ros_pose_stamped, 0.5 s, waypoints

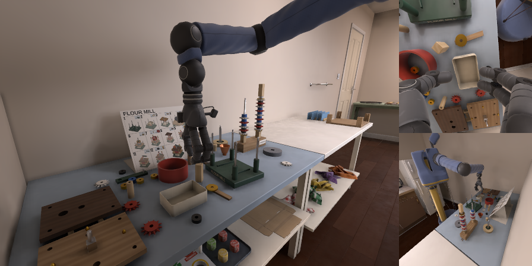R 516 -534 148, 0 1 -100, -18 98 1, 51, tips 0 -37 161, 15 36 162, -15 36 162. Base. Camera 608 9 376, -19 -95 -25, -98 20 -1
pose: {position: {x: 0.5164, y: -0.5344, z: 0.1484}, orientation: {x: 0.090, y: -0.996, z: -0.004, w: 0.001}}
gripper: {position: 0.0508}
thumb: {thumb_x: 0.0000, thumb_y: -0.0374, thumb_z: 0.1610}
index: {index_x: 0.0152, index_y: 0.0360, index_z: 0.1624}
middle: {middle_x: -0.0152, middle_y: 0.0359, middle_z: 0.1623}
base: {forward: 0.0000, left: 0.0000, turn_left: 0.000}

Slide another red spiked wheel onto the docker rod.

pose: {position: {x: 0.6557, y: -0.4251, z: 0.0736}, orientation: {x: 0.291, y: -0.957, z: -0.002, w: 0.000}}
thumb: {thumb_x: 0.0000, thumb_y: -0.0371, thumb_z: 0.1606}
index: {index_x: 0.0152, index_y: 0.0360, index_z: 0.1625}
middle: {middle_x: -0.0152, middle_y: 0.0362, middle_z: 0.1623}
base: {forward: 0.0001, left: 0.0000, turn_left: 0.001}
